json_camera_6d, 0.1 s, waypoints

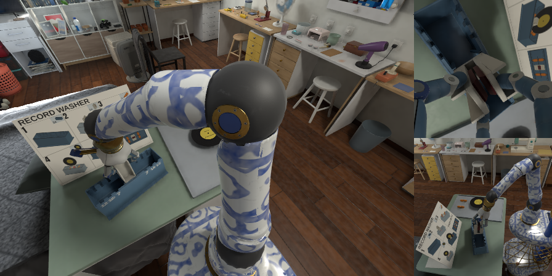R -301 81 608, -29 43 85, 25 -83 50, 44, tips 0 -31 146, 23 14 145, -28 16 146. Base. Camera 704, 0 -66 -75
{"arm": {"position": [-0.301, 0.081, 0.608], "rotation": [-0.924, -0.357, -0.134, 0.247, -0.828, 0.503], "gripper": 0.044, "thumb": [0.000, -0.031, 0.146], "index": [0.023, 0.014, 0.145], "middle": [-0.028, 0.016, 0.146]}, "base": [0.000, 0.000, 0.000]}

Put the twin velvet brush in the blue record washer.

{"arm": {"position": [-0.302, 0.082, 0.613], "rotation": [-0.931, -0.347, -0.114, 0.243, -0.822, 0.515], "gripper": 0.029, "thumb": [0.000, -0.020, 0.142], "index": [0.014, 0.008, 0.141], "middle": [-0.014, 0.006, 0.140]}, "base": [0.000, 0.000, 0.000]}
